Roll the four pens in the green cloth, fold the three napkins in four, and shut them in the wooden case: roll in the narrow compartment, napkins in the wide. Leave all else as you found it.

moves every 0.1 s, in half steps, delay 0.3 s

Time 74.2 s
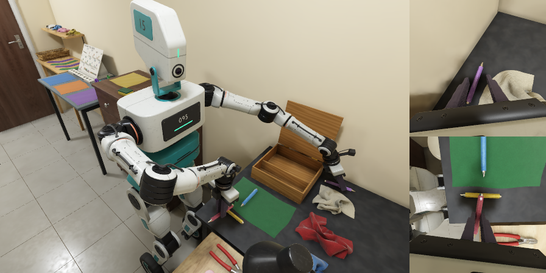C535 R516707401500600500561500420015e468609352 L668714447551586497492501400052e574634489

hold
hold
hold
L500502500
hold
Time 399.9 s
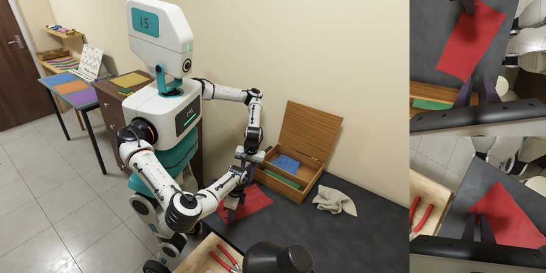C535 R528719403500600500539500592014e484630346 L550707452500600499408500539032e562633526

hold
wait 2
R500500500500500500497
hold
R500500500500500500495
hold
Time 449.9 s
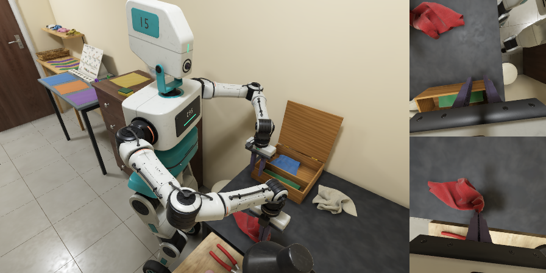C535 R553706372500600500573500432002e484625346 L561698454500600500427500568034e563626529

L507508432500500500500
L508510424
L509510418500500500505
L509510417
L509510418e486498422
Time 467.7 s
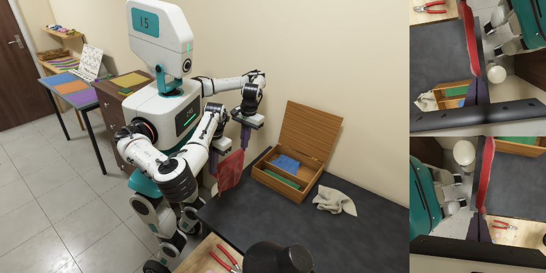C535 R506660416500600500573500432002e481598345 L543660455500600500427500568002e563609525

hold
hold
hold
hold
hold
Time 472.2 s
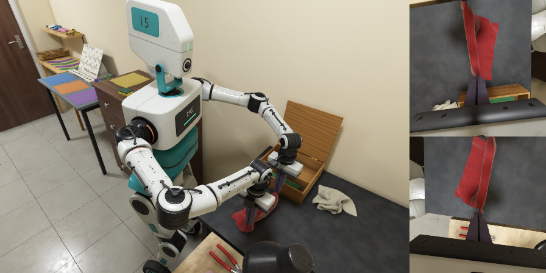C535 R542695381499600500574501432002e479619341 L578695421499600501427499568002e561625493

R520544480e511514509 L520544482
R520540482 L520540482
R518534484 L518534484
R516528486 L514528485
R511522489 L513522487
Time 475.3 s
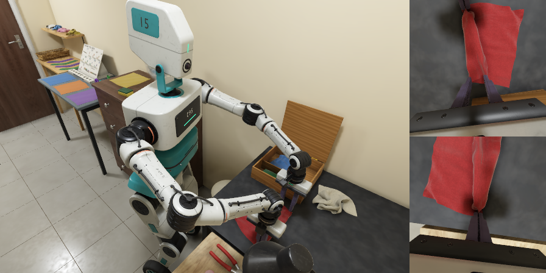C535 R552717371500600500574500432002e484630347 L587709412500600500427500568036e554630478

hold
hold
L492510503
L485520508500500500497
L483526510
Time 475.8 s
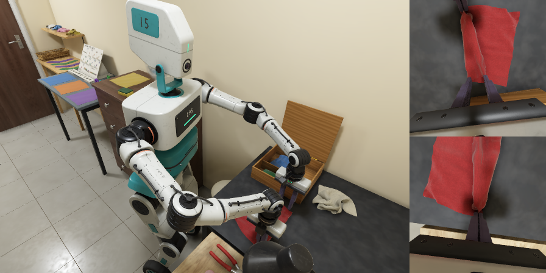C535 R552717371500600500574500432002e484629347 L586707413500600500426499568036e555629480

L485526510
L489526507
L496524504
L500522502
L500518500
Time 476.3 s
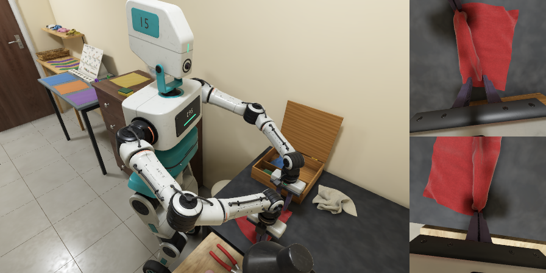C535 R552717371500600500574500432002e484629347 L582713415500600501427499568033e556632483

L500514500
L500510500
hold
hold
hold
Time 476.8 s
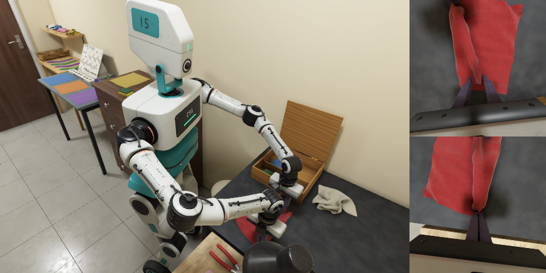C535 R552717371500600500574500432002e484629347 L582718415500600501426499568033e555635483

L500500498500500500494
hold
L500500500
hold
hold
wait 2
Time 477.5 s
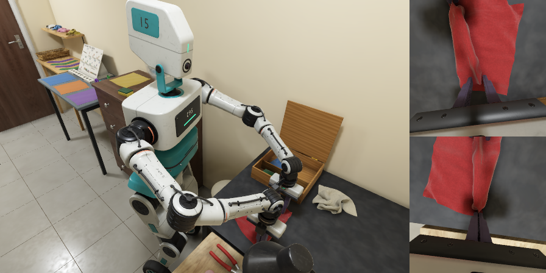C535 R552717371500600500574500432002e484629347 L582719415500600501426499568027e555636483

hold
L500500500500500500494
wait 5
L500500500500500500494
hold
hold
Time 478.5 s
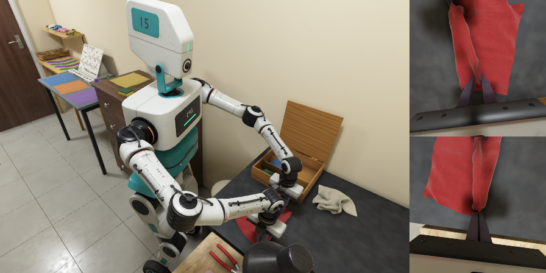C535 R552717371500600500574500432002e484629347 L582719415500600501426499568021e555636483

hold
L500500500500500500495
hold
hold
hold
L500500500500500500497
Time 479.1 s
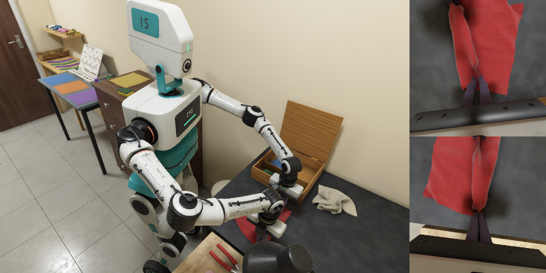C535 R552717371500600500574500432002e484629347 L582719415500600501426499568010e555636483

hold
L500500500500500500504
hold
L500500500500500500495
hold
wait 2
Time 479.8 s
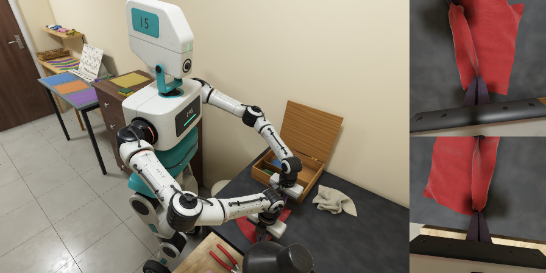C535 R552717371500600500574500432002e484629347 L582719415500600501426499568005e555636483

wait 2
R500498500 L500492500
R500494500 L500486500
R500490500 L500480500
R500488502 L500478502
R500486504 L500474502
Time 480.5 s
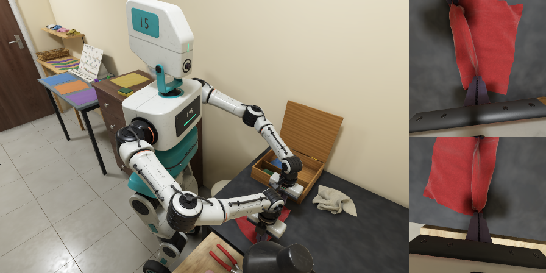C535 R552717371500600500574500432002e484629347 L582717415500600500427499568002e555635483

R498484504 L498470502
R496480504 L498466502
R496476504 L498464504
R493472505 L497458506
R491466509 L495452508e511470513
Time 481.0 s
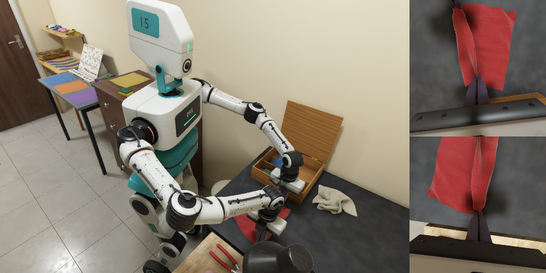C535 R552713372500600500574500432002e484628346 L582710415500600500426500568002e557632485

R486456515 L489446509
R480448520 L484440514
R471442527e485466486 L479436522
R464434532 L477432528
R459432540 L470430531
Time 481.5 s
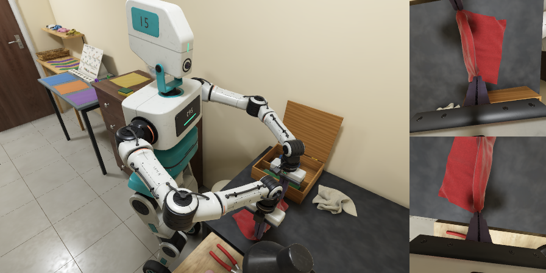C535 R549703375500600500574500432002e482624344 L580697417500600500426500568002e559626489

R457432542 L468432533
R457438542 L468440533e510466533
R457446542 L466446534
R457454542 L466454536
R459460542 L466460534
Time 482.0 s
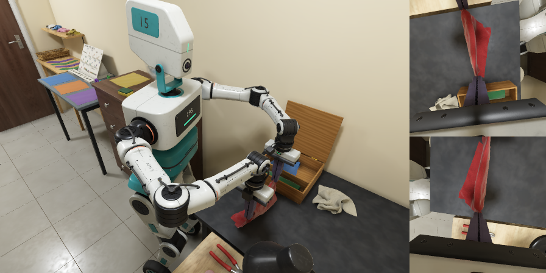C535 R538685385501600500574499432002e478615340 L573679425500600500426500568002e563618498

R459466540e500478502 L464466536
R459470542e500476502 L462468538
R457472542 L459472540
R459474540 L462474538
R462478538 L462478538
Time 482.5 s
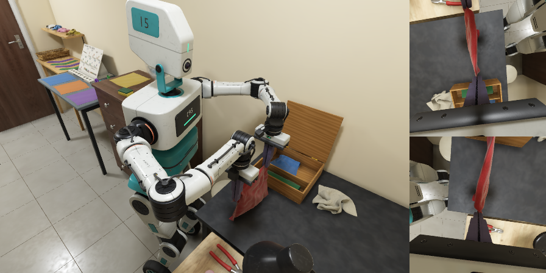C535 R527674396501600500574499432002e476609340 L563667435500600500426500568002e564612508

R464480536 L464480536
R466484534 L466484534
R468488533 L466488533
R470490531 L469490529
R475492525 L475492525
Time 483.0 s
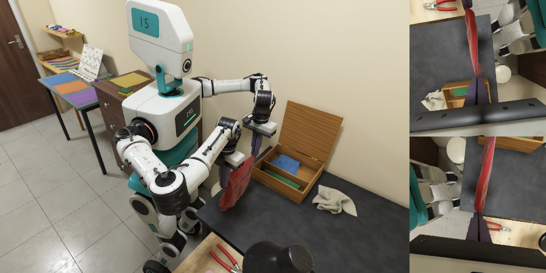C535 R516667406501600500574500432002e478604341 L552661445500600500426500568002e564610517

R486496515 L484496516
hold
R500500500
hold
hold
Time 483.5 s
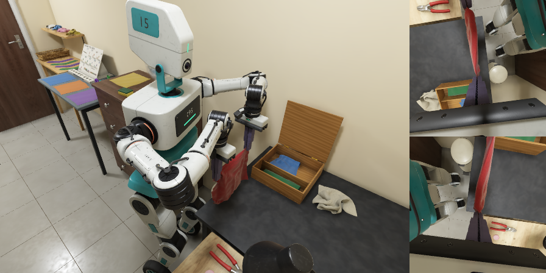C535 R510665412500600500574500432002e480602343 L546659451500600500426500568002e564609522

hold
R500500500
hold
hold
hold
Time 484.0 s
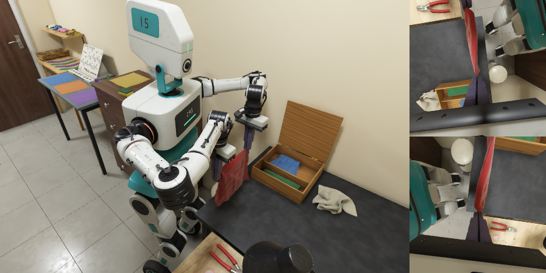C535 R510665412500600500574500432002e480602343 L546659451500600501426499568002e564609522

hold
hold
hold
hold
hold
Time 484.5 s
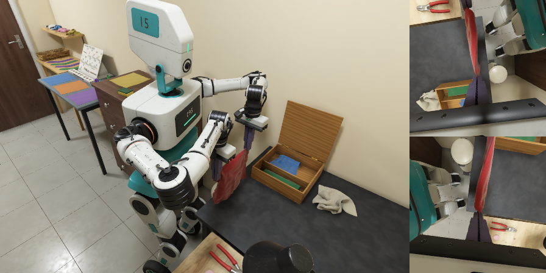C535 R510665412500600500574500432002e480602343 L546659451500600501426499568002e564609522

hold
hold
hold
hold
hold
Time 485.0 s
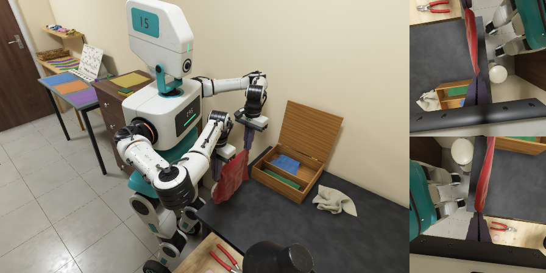C535 R510665412500600500574500432002e480602343 L546659451500600501426499568002e564609522

hold
hold
hold
hold
hold
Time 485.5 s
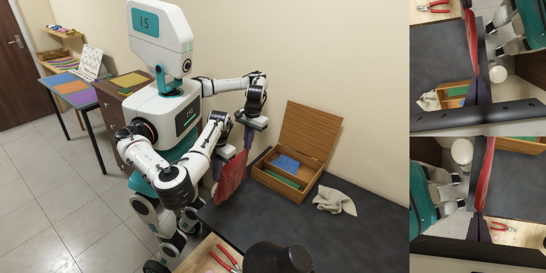C535 R510665412500600500574500432002e480602343 L546659451500600501426499568002e564609522

hold
hold
hold
hold
hold
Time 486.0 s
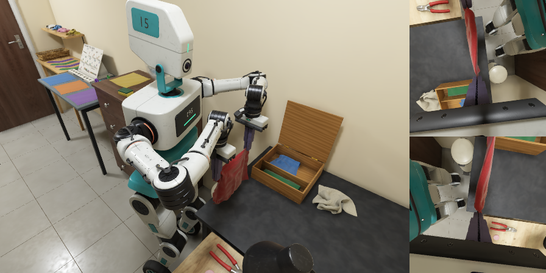C535 R510665412500600500574500432002e480602343 L546659451500600501426499568002e564609522

hold
hold
R493504507 L493504505
R487510513 L487508513e499496512
R487514513 L486510515
R489514511 L489510513
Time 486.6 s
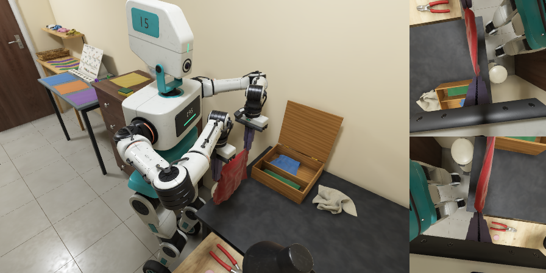C535 R510665412500600500574500432002e480602343 L546659451500600501426499568002e564609522

R491514509 L491512509
R493512505 L493512505
R498512500 L498512500
R504512496 L505512494
R513512487 L516512484
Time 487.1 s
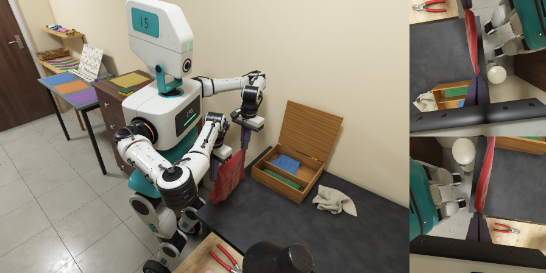C535 R507669415500600500574500432002e482603344 L543662454500600500426500568002e564609524

R522510478 L527512475
R527508473 L529510471
R527508473 L529508471
R527508473e489498493 L532508469
R529508471e490498495 L534510467
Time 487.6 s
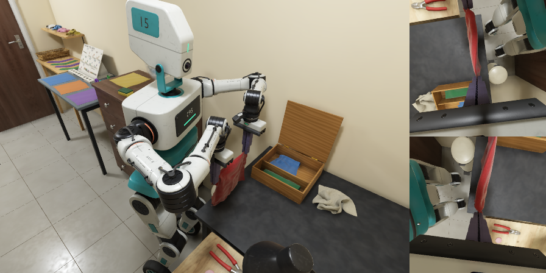C535 R509672413500600501574500432002e481606343 L545665451499600501426499568002e564611522

R534510467 L538512464
R536514464 L541516460
R538518464 L543522458
R536522464 L541526458
R536526466 L541530460
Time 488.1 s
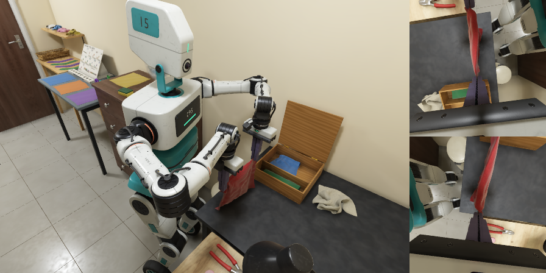C535 R517674405500600500574500432002e478607341 L555668443499600501427499568002e564613515

R534530466 L538534462
R534534467 L538538464
R532536469 L536542466e495508471
R531538471 L534544467e494514467
R529540473 L532544467e492518467
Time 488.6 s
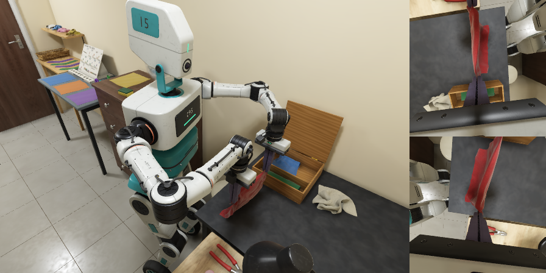C535 R527681395500600500574501432002e477611340 L566675432499600501427499568002e564616506

R527542475 L530546469
R525542477 L529548473
R522542478 L527548477
R522542478 L522548478
R520540480 L521548478
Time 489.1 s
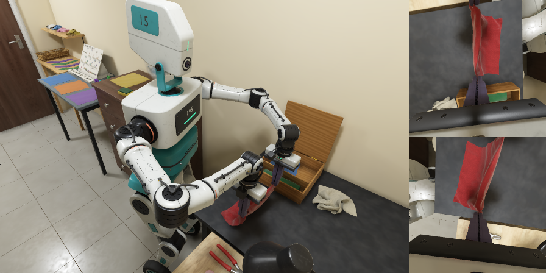C535 R536691388500600500574501433002e478616340 L575687423499600501427499568002e562620496

R518540482 L520548480
R518540484 L520546482
R516540484 L520544480
R516538484 L518542482
R516536486 L516540482
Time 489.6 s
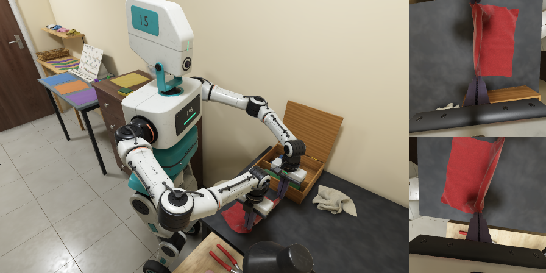C535 R542703382500600500574500433002e480622342 L581701417499600501426499568002e559627488

R513530487 L516534486
R511524489 L513530487
R509518491 L511524489
R509516493 L509520489
R507512493 L509514493
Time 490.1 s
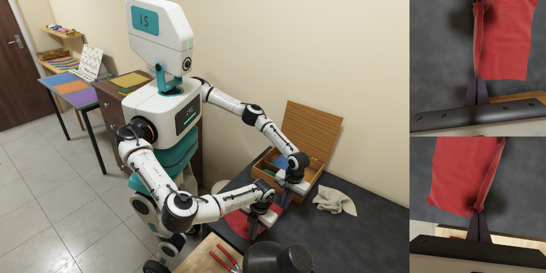C535 R546713378500600500574500432002e481627344 L586712412499600501426499568002e553632478

R507508495 L507510495
L502506496
hold
hold
hold
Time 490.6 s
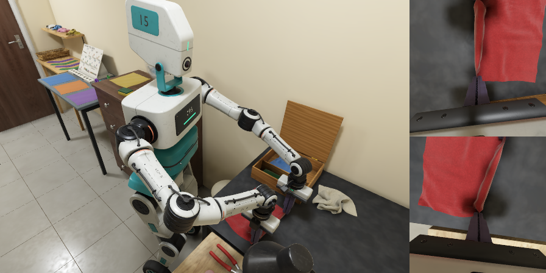C535 R548717376500600500574500433002e482629346 L589716410499600500426499568002e548633471

hold
hold
hold
R500502500500502500510 L500500500500500500510
L500500500500500500509
R500500500500500500500
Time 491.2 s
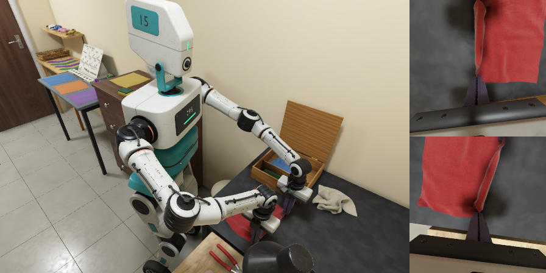C535 R548717376500600500574500432002e483629346 L589717410500600501426499568002e548634470

hold
R500500500500500500497
hold
hold
hold
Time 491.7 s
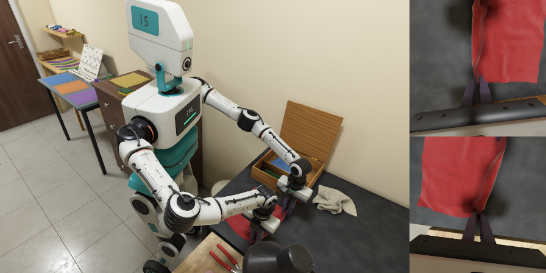C535 R548717376500600500573500432012e482629346 L589717410500600501426499568011e548634470

R500500500500500500515 L500500500500500500512
hold
hold
hold
hold
hold
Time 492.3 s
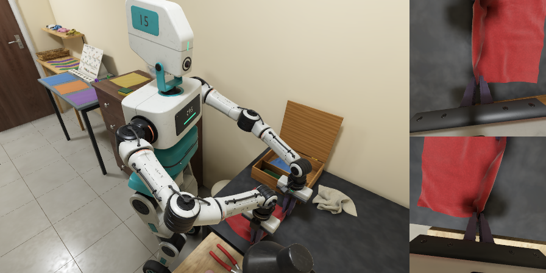C535 R548717376500600500573500432016e482629346 L589717410500600501426499568011e548634470

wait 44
R500500500500500500511 L500500500500500500511
hold
hold
hold
hold
hold
hold
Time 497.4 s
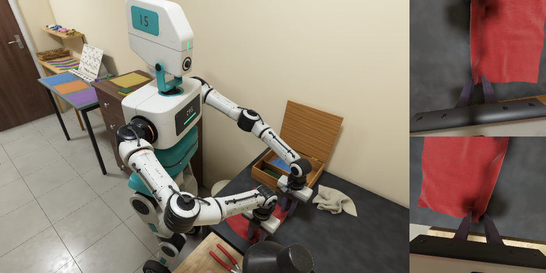C535 R548717376500600500573500432034e482629346 L589717410500600501426499568023e548634470

hold
R502480498 L500484500
R504462496 L500466498
R504458498 L502462500
R500468502 L498472502500502500500
R491482509500504500500 L493484509500506500500
